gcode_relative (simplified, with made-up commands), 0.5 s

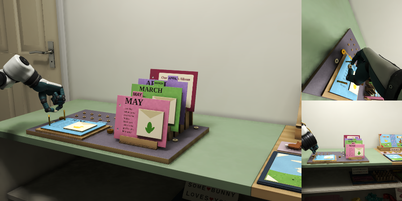R 307 -457 72, -13 -42 -90, 95 -30 0, 6, tips 18 28 106, 19 55 108, 6 44 68, -10 41 61, -21 40 55. Base. Camera -838 -1076 400, 95 21 -23, 21 -98 -1

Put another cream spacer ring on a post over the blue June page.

G91 G1 X14.7 Y-15.9 Z9.0 A0.1 B0.1 C0.0 S4.0
